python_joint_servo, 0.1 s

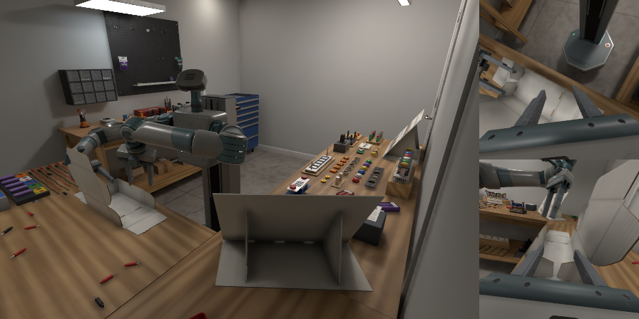R joints 74 56 -81 106 -29 42 -78, 572 -92 82, 0 97 -24, 100 0 1, 77. L joints 103 43 -87 110 -59 82 -78, 507 115 128, -18 -36 -91, -58 79 -20, 69. Torso joints 581. Base. Camera 1009 987 569, -75 -55 -36, -59 81 -1
right.servo_j([1.284, 0.976, -1.419, 1.845, -0.500, 0.731, -1.365])
right.gripper.move(0.077)
left.servo_j([1.793, 0.743, -1.516, 1.912, -1.035, 1.429, -1.359])
left.gripper.move(0.069)
torso.move(0.581)
base.move(0.000, 0.000, 0.000)

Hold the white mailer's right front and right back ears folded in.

right.servo_j([1.288, 0.971, -1.447, 1.839, -0.507, 0.728, -1.369])
right.gripper.move(0.078)
left.servo_j([1.688, 1.045, -1.510, 2.049, -0.912, 1.194, -1.125])
left.gripper.move(0.053)
torso.move(0.580)
